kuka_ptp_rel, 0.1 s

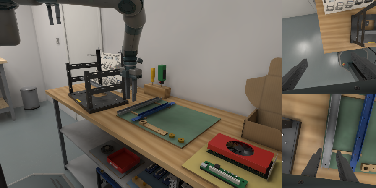R joints 87 51 -124 102 -102 55 -124, 543 -349 888, 0 0 -100, -1 -100 0, 42. L joints 109 68 -82 116 -72 109 -128, 472 399 1306, 0 0 -100, 0 -100 0, 128. Torso joints 865. Base. Camera -76 -1057 1219, 67 68 -31, 71 -70 0

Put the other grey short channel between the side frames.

R: PTP_REL {A1 -0.09, A2 -0.08, A3 0.02, A4 -0.23, A5 0.07, A6 -0.07, A7 -0.14}
